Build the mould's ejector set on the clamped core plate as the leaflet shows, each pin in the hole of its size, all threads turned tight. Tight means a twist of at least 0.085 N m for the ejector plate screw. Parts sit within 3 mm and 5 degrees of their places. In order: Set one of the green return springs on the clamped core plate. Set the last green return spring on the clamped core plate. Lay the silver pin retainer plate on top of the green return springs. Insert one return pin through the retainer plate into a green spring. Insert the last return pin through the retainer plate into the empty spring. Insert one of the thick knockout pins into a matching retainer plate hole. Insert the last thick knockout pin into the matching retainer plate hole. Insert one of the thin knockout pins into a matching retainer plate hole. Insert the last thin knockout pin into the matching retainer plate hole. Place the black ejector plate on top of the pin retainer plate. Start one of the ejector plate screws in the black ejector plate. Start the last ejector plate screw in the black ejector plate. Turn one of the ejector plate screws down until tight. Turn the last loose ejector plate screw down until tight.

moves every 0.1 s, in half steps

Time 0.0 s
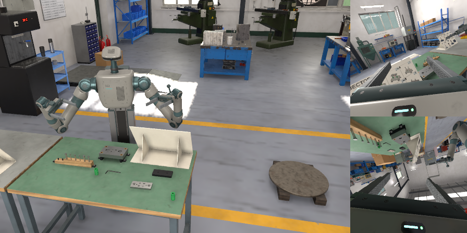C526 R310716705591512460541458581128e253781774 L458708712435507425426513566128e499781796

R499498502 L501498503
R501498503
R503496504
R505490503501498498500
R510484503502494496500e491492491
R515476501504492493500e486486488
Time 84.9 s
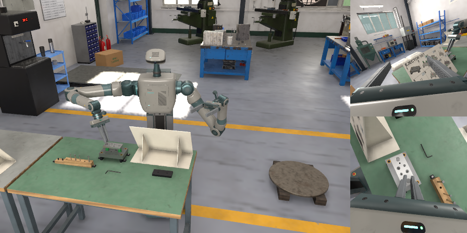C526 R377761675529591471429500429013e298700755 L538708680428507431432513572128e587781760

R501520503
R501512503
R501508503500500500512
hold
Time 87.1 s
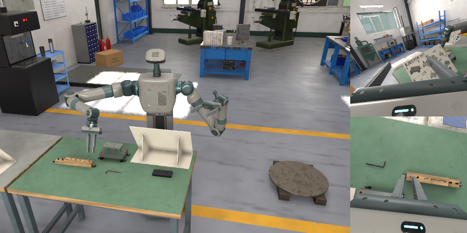C526 R354766647491592461403500523025e303704739 L539708680428507431432513572128e587781760

R468504470497538501500
R479502480499526502500
R489500490
hold
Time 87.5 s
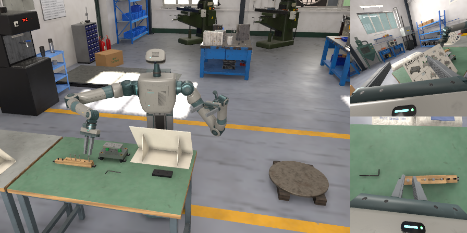C526 R350767644485591462407500537025e305705734 L539708680428507431432513572128e587781760

hold
hold
R499510502498500499497
R501520503498500499495
R501526503
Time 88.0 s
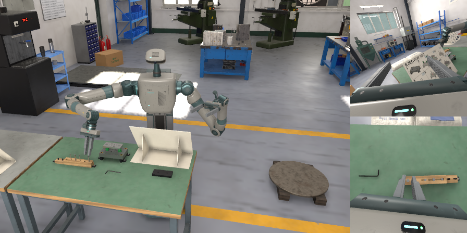C526 R350767644485591462407500537020e305706734 L539708680428507431432513572128e587781760

R502524501
R502518501
R499512502
hold
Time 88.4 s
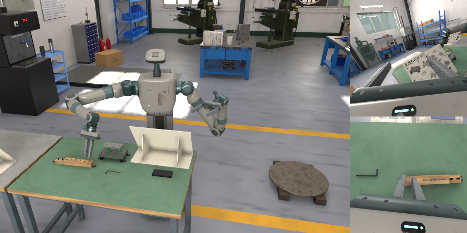C526 R350772644485591462407500537020e305707734 L539708680428507431432513572128e587781760

hold
hold
R502498501500500500479
hold
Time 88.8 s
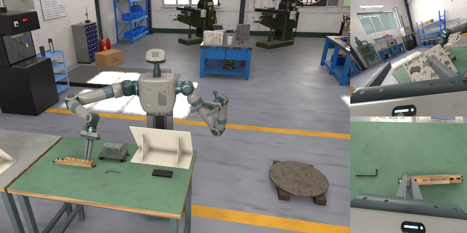C526 R350772644485591462407500537011e305707734 L539708680428507431432513572128e587781760

hold
hold
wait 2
R501484503
R501468503
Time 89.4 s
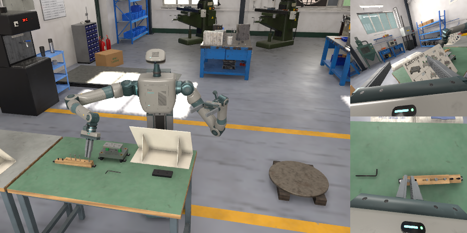C526 R350771644485591462407500537010e305707734 L538708680428507431432513572128e587781760

R501446503
R503430504500498500500
R512418511500488500500
R525414517500476500500
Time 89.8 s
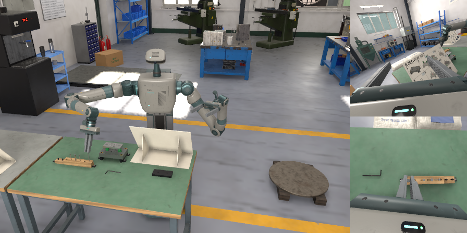C526 R351760644486591461406500534010e305704734 L539708680428507431432513572128e587781760

R543424531500458500500
R561438544500440500500e488470528
R579454556500422500500
R592464567500410500500
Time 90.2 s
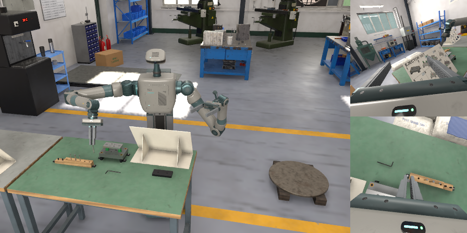C526 R359751650497591459400500507010e303700739 L539708680428507431432513572128e587781760

R600468573500402500500
R601470576501400498500
R594474572501406498500
R584478565501416498500
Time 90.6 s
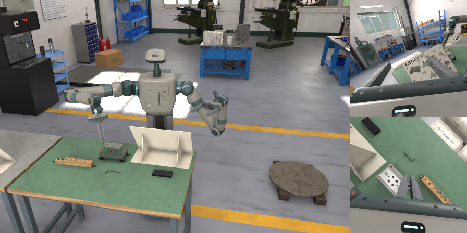C526 R374747661519591463411500454010e301698744 L539708680428507431432513572128e587781760

R569488555500430500500
R554496543500444500500
R538506531500462500500
R523514521501478498500
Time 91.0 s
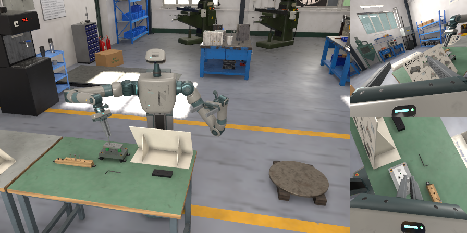C526 R384746669530591472433500426010e301698743 L539708680428507431432513572128e587781760

hold
hold
hold
hold
R500502500499500502500
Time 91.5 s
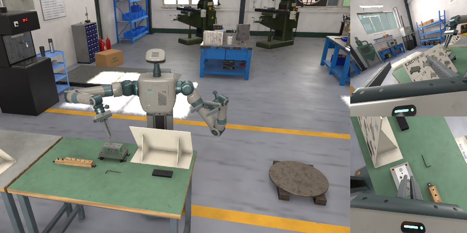C526 R385747670532591473435500424010e301699744 L539708680428507431432513572128e587781760

R500508500
R500514500
R502520501497500501500
R502528501
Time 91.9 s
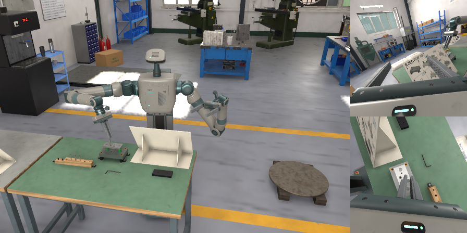C526 R385749670531591473435500424010e301700743 L539708680428507431432513572128e587781760

R501538503
R501546503
R501552503
R501552503
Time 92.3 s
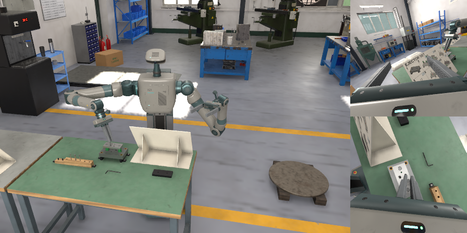C526 R385758670531591472435499424010e301702744 L539708680428507431432513572128e587781760

R501544503
R501534503
R501524503
R499516502
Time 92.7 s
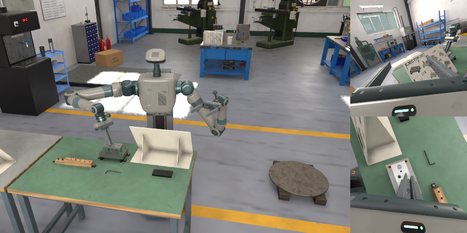C526 R385764670531591472435499424010e301704745 L539708680428507431432513572128e587781760

R499510502500500500512
hold
R501502503
hold
hold
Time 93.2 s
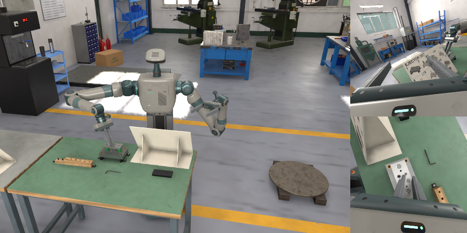C526 R385765670531591472435499424022e301704745 L539708680428507431432513572128e587781760

hold
R499490502
R494482499500504500500e501488498
R480476495500512500500
R465478489500524500500
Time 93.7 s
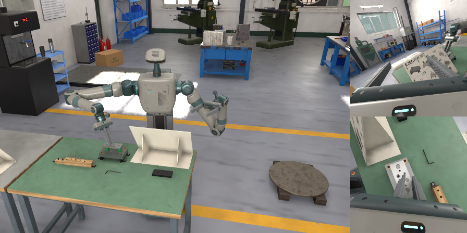C526 R384762669530591471432499426022e301703745 L539708680428507431432513572128e587781760

R445486481500538500500
R424494473500552500500
R402502464500566500500
R386508460500578500500
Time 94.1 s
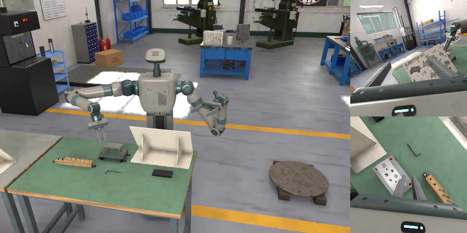C526 R371762664520591464414499450022e300702750 L539708680428507431432513572128e586781760

R371510457498586499500
R363512456498590499500
R361512456498592499500
R362512457500592500500
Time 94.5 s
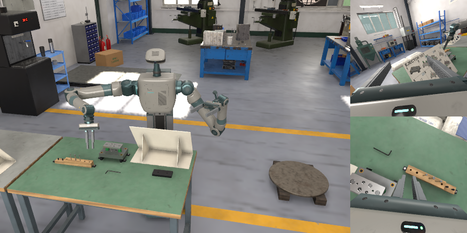C526 R349764657501591459400500498022e299701753 L538708680428507431432513572128e586781760

R371510462499586502500
R385508466499578502500
R405506475499564502500e505502476
R425506480499552502500
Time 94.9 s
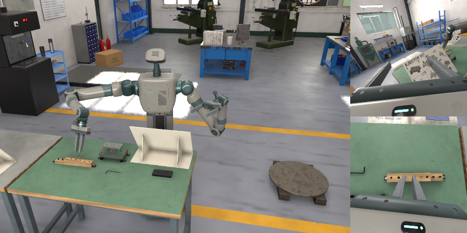C526 R331766651484591462408500539022e299703751 L538708680428507431432513572128e587781760

R446502486499538502500
R464500491499526502500
R480498495
hold
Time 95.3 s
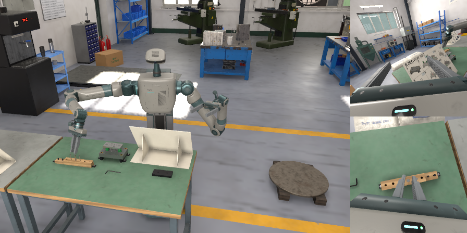C526 R325766649478591464414500552022e300703748 L538708680428507431432513572128e587781760

R497498501
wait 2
R501510503
R503520504
R503526504
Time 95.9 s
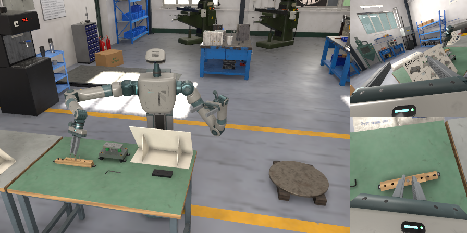C526 R325768649478591464415500552022e300703748 L538708680428507431432513572128e587781760

R501524503
R501518503498500499500
R501512503
hold
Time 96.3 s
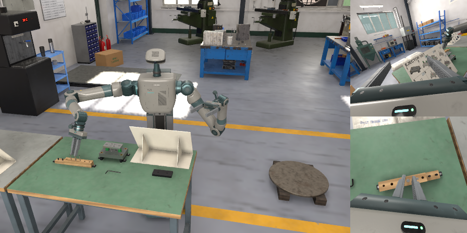C526 R325772649478591464415500552022e300704748 L538708680428507431432513572128e587781760

hold
hold
R502498501500500500477
hold
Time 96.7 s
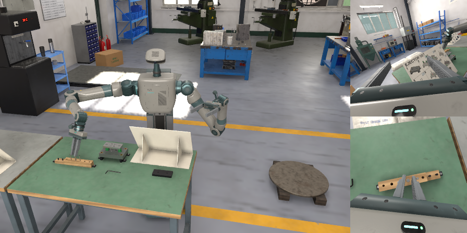C526 R325772649478591464415500552011e300704749 L538708680428507431432513572128e587781760

hold
hold
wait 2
R502486501
R501470503
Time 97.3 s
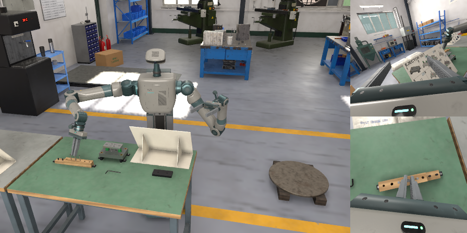C526 R325771649478591464415500552010e300704748 L538708680428507431432513572128e587781760

R501450503
R503432504
R511416505500494500500
R522406509500486500500
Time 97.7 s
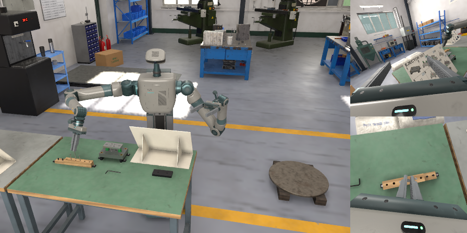C526 R326761649479591463414500550010e300702749 L538708680428507431432513572128e587781760

R544410515500472500500
R569424524500458500500
R595446534500442500500
R615464543500430500500
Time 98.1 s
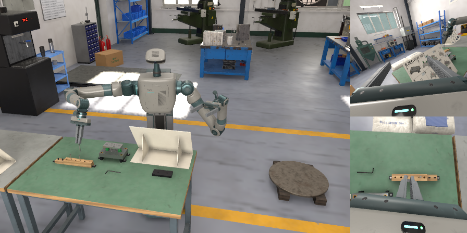C526 R337749653488591459404500528010e299699751 L538708680428507431432513572128e587781760

R630478548500420500500
R638484550500416500500
R643488554500412500500e498492499
R642488556500412500500
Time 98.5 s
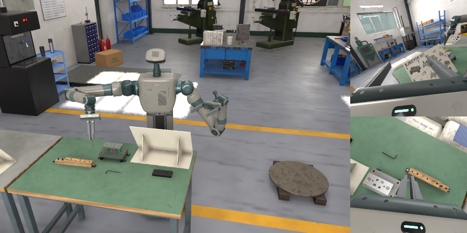C526 R356747660505591458401499488010e299698752 L538708680428507431432513572128e587781760

R644488557501412498500
R639488557501414498500
R629488554501420498500
R616492550500428500500
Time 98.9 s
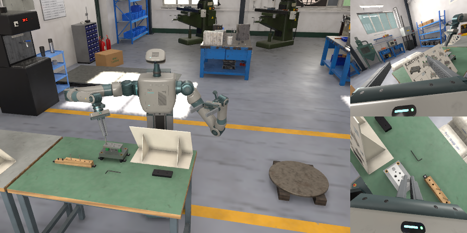C526 R380745670525591466420500440010e300698748 L539708680428507431432513572128e587781760

R596496542500440500500
R575504533500452500500
R549512523501468498500
R529516514501482498500
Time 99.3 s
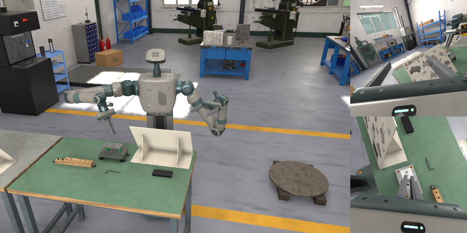C526 R392746675533591474438500421010e302699742 L539708680428507431432513572128e587781760

R513514509
R506508505
hold
hold
hold
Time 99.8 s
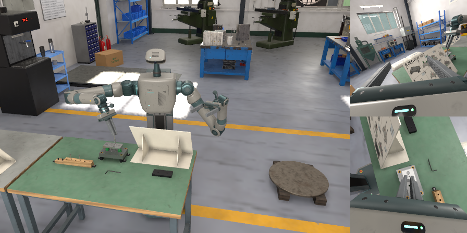C526 R393747675534591475440500420010e302700741 L539708680428507431432513572128e587781760

R502502501
R501506498
R501512498
R500518500499500502500
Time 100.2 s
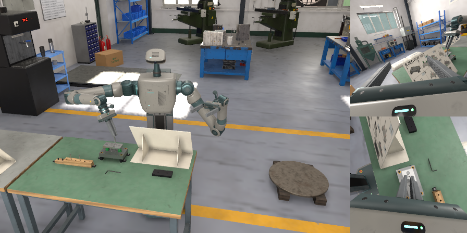C526 R393749675534591475440500420010e302701741 L539708680428507431432513572128e587781760

R502528501
R501536503
R501546503e497510505
R500552504e500510504
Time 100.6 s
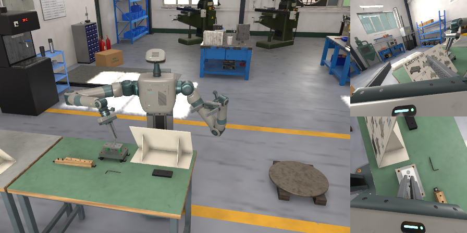C526 R393754675533591475440500420010e302702741 L539708680428507431432513572128e587781760

R501550503
R500546504
R501534503
R501524503
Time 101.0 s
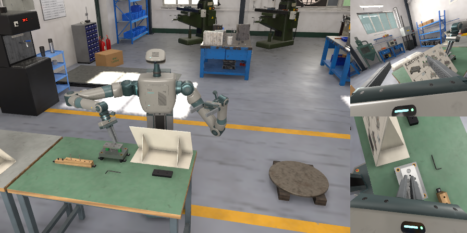C526 R393763675533591475440499420010e302704742 L539708680428507431432513572128e587781760

R501516503
R501510503500500500512
hold
hold
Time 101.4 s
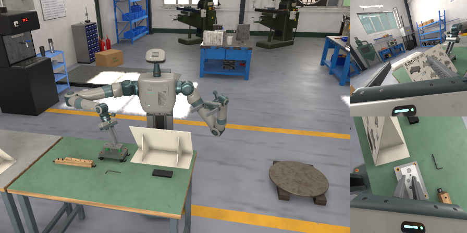C526 R393765675533591475440499420022e302705742 L539708680428507431432513572128e587781760

R499500502
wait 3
R499490502
R494482499500504500500
R479476494500512500500
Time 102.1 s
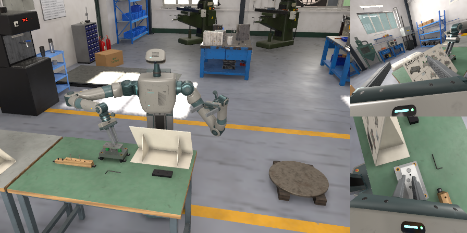C526 R393764675533591474440500420022e302705742 L539708680428507431432513572128e587781760

R462478487500524500500
R437486479500538500500
R413494472500550500500
R392502466498562499500
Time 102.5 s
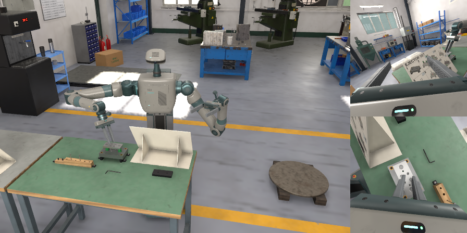C526 R384761672528591469426500432022e300703747 L539708680428507431432513572128e587781760

R375506459498570499500
R367508457498576499500
R361508456500580500500
R358510457500582500500
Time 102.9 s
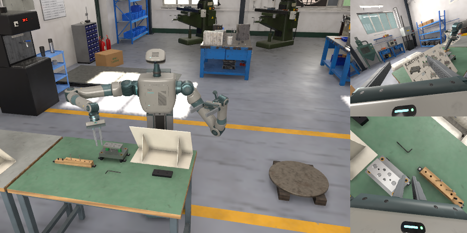C526 R363763665514591460405500467022e298701755 L538708680428507431432513572128e587781760

R358508457499582502500
R357510459499582502500
R358510462499580502500
R365508465499576502500e502502487
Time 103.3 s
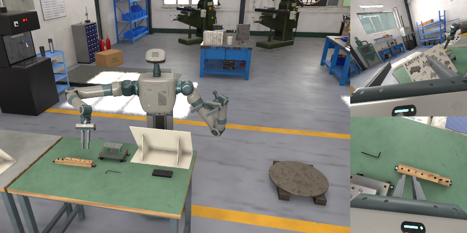C526 R340765657495591458401500512022e298701757 L539708680428507431432513572128e587781760

R377508469499572502500e503502481
R395506474499562502500e504504479
R414504479499550502500e505506478
R440502485499536502500e504502479
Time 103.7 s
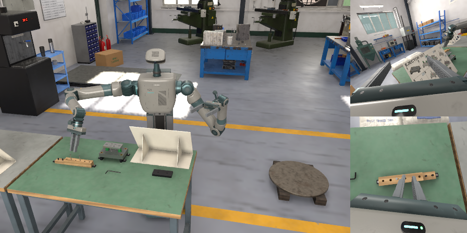C526 R322766652481591463412500547022e299702754 L538708680428507431432513572128e587781760

R460500491499524502500e504500484
R478498495499514502500e502504492
Re502502492
hold
